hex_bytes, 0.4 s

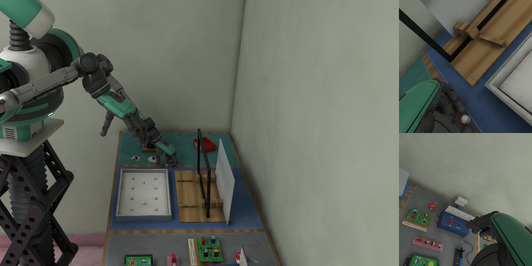R -178 543 1087, 0 100 0, 99 0 -17, 96, tips 15 -12 123, 21 106 124, 4 106 125, -13 107 122, -28 104 102. L -83 1019 1736, 0 100 0, -99 0 16, 10, tips 17 -29 106, 18 -65 107, 7 -44 74, -10 -40 66, -21 -39 59. Base. Camera 1015, 3 43 90, 100 -7 0

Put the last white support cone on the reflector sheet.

8008008008008008000008008008008008008008008008008008008008008008007FE803809800800800F938017BF7FE80384D804800800800800800800800800800800800800
